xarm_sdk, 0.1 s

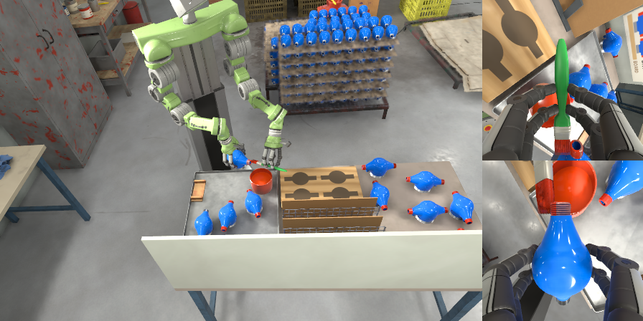R 416 -32 159, 3 22 -97, 51 -84 -18, 69, tips 19 -43 146, 18 42 146, -18 42 146, -18 -43 146. L 565 85 174, 40 -43 -81, 31 -77 56, 12, tips 19 12 146, 18 -16 146, -18 -11 145, -18 10 145. Base. Camera 1538 -410 1396, -65 23 -73, 45 88 -12
right.set_servo_cartesian([416.0, -31.6, 158.7, -169.7, -7.9, 29.9])
right.set_gripper_position(466)
right.move_thumb(19.0, -43.2, 146.4)
right.move_index(18.4, 41.9, 146.1)
right.move_middle(-18.4, 41.7, 146.2)
right.move_ring(-18.4, -43.2, 146.1)
left.set_servo_cartesian([564.9, 84.7, 173.7, 145.2, -10.1, 29.1])
left.set_gripper_position(81)
left.move_thumb(19.1, 12.4, 145.6)
left.move_index(18.4, -15.7, 146.1)
left.move_middle(-18.4, -11.3, 145.4)
left.move_ring(-18.4, 10.4, 145.1)
base.move(0.0, 0.0, 0.0)

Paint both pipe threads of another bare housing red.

right.set_servo_cartesian([415.7, -31.3, 160.3, -169.7, -8.0, 30.1])
right.set_gripper_position(366)
right.move_thumb(18.3, -9.0, 137.6)
right.move_index(21.4, -12.1, 125.1)
right.move_middle(-15.4, -11.4, 125.2)
right.move_ring(-15.4, 10.8, 125.1)
left.set_servo_cartesian([570.6, 79.0, 165.8, 145.2, -10.3, 29.4])
left.set_gripper_position(0)
left.move_thumb(19.3, -18.8, 126.5)
left.move_index(17.4, 30.3, 114.1)
left.move_middle(-18.9, 32.6, 111.1)
left.move_ring(-19.4, -31.5, 114.3)
base.move(-0.2, -0.1, 0.0)
